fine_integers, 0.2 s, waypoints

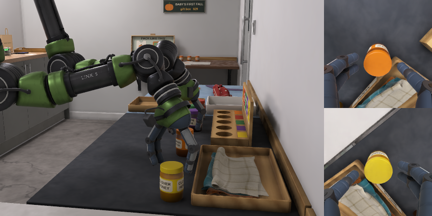R 590 -146 90, 0 0 -100, -87 49 0, 72, tips 0 -45 146, 12 44 146, -12 44 147. L 586 164 90, 0 0 -100, 86 51 0, 72, tips 0 45 146, 12 -44 147, -12 -44 147. Base. Camera 702 -955 399, -16 96 -21, 99 17 0
58990,-14607,9006,15793,-27119,35,7243,0,-4541,14550,1152,4399,14644,-1151,4426,14687,58616,16371,9043,15510,27311,-38,7219,0,4535,14564,1151,-4402,14680,-1152,-4385,14701,0,0,0

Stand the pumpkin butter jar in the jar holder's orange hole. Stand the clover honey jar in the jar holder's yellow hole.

58988,-14622,6430,15800,-27126,51,7304,0,-4568,14550,1152,4458,14636,-1152,4462,14688,58516,16338,6467,15502,27294,-43,7277,0,4562,14564,1152,-4438,14680,-1152,-4422,14702,-7,11,-2
